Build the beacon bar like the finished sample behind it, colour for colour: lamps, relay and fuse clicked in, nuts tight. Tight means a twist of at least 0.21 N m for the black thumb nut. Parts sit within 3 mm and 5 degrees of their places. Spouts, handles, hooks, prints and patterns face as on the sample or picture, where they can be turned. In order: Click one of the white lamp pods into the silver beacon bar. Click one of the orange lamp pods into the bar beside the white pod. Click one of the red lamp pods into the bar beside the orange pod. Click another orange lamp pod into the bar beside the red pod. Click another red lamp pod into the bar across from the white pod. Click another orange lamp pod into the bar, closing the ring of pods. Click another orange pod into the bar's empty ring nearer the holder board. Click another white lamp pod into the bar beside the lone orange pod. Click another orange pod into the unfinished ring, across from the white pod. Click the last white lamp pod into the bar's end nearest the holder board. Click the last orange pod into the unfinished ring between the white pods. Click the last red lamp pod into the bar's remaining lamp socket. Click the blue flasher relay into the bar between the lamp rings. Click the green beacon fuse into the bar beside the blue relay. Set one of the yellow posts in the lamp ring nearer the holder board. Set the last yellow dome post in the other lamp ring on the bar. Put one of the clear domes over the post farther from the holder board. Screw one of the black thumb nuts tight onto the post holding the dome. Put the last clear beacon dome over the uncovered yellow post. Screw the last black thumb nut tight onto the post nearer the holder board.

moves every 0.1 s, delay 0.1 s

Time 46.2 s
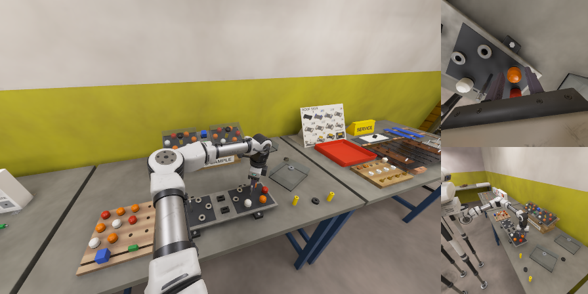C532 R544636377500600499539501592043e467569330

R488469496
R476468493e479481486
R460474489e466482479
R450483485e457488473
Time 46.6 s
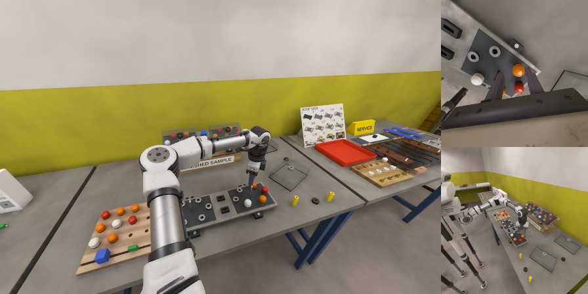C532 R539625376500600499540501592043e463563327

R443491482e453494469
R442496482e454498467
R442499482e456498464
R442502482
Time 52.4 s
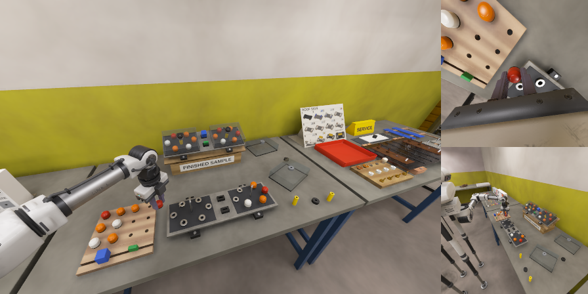C532 R446629347500600500539501592026e411569262

R554496518e512494539
R554496518e514495540
R554497517e516495540
R555497517e519495541
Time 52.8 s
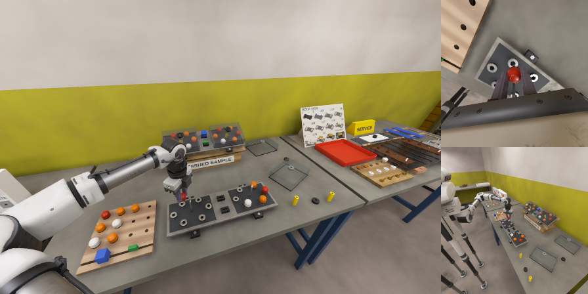C532 R468627354500600499539501592026e416566278

R555497517501500500500e522495541
R555497517e525496541
R554497517e528498541
R554498517e531500541
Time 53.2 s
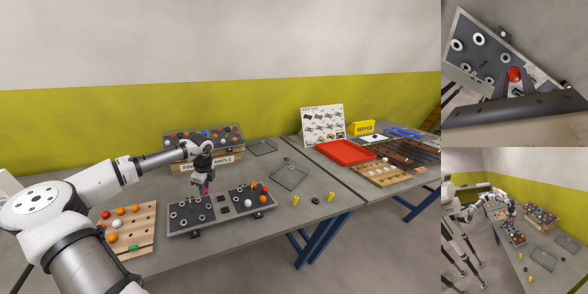C532 R490626361499600500539500592026e425564295

R555499517e533499539
R554499517e536498537
R553500517e537499534
R549501516e536502530
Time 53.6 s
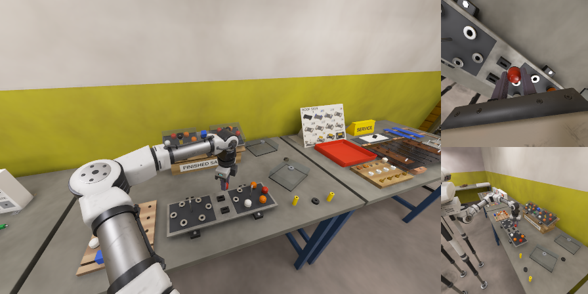C532 R512626368499600500539501592026e439564311

R539503512e529504523
R526505508e520503515
R513504504
hold
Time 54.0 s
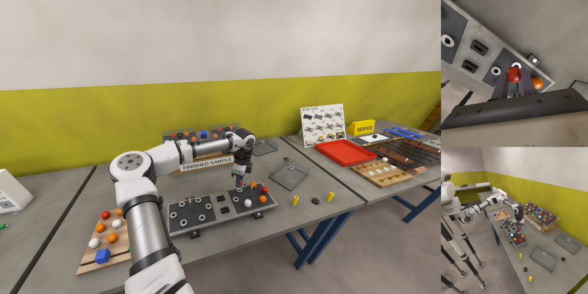C532 R526627372499600500539501592026e451565321

hold
hold
R500506500
R500512501
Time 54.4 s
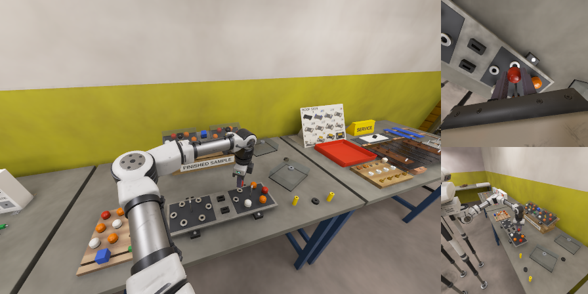C532 R527628372500600500539500592026e452565322

R500514501
R500512500
R500511499
R500511500
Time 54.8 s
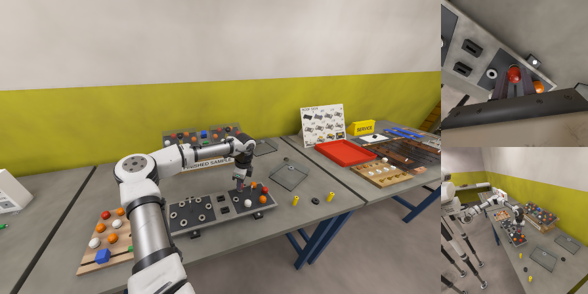C532 R527633372500600500539500592026e452568322

R500513500
R500516500
R500516500e500506501
R499516500e501503501
